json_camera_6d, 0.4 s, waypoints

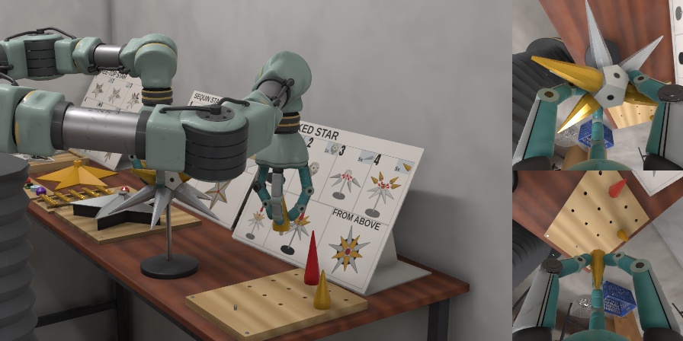R 44 76 1432, -1 97 25, 75 17 -64, 19, tips 0 -18 146, 15 9 145, -15 8 146. L -191 16 1626, 0 97 24, 77 -15 62, 55, tips 0 58 146, 20 -15 145, -22 -12 145. Base. Camera 595, 0 -97 -25
{"right": {"position": [0.044, 0.076, 1.432], "rotation": [0.664, -0.184, 0.725, 0.747, 0.171, -0.642], "gripper": 0.019, "thumb": [0.000, -0.018, 0.146], "index": [0.015, 0.009, 0.145], "middle": [-0.015, 0.008, 0.146]}, "left": {"position": [-0.191, 0.016, 1.626], "rotation": [-0.641, -0.187, 0.744, 0.768, -0.152, 0.623], "gripper": 0.055, "thumb": [0.000, 0.058, 0.146], "index": [0.020, -0.015, 0.145], "middle": [-0.022, -0.012, 0.145]}, "base": [0.000, 0.000, 0.000]}

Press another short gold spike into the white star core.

{"right": {"position": [0.009, 0.051, 1.449], "rotation": [0.636, -0.284, 0.717, 0.764, 0.364, -0.533], "gripper": 0.004, "thumb": [0.000, 0.000, 0.136], "index": [-0.007, -0.005, 0.130], "middle": [0.009, -0.006, 0.130]}, "left": {"position": [-0.191, 0.017, 1.626], "rotation": [-0.633, -0.196, 0.749, 0.774, -0.154, 0.614], "gripper": 0.063, "thumb": [0.000, 0.062, 0.146], "index": [0.024, -0.017, 0.145], "middle": [-0.024, -0.014, 0.145]}, "base": [0.000, 0.000, 0.000]}
